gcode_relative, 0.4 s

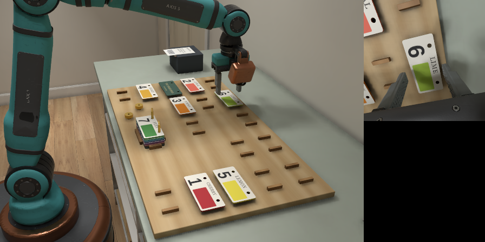R 697 205 63, 0 0 -100, 92 39 0, 62. Camera 665 -916 565, -9 87 -49, 99 11 0

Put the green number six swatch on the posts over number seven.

G91 G1 X1.4 Y1.6 Z-20.1 A0.6 B-0.2 C0.5 S62.0
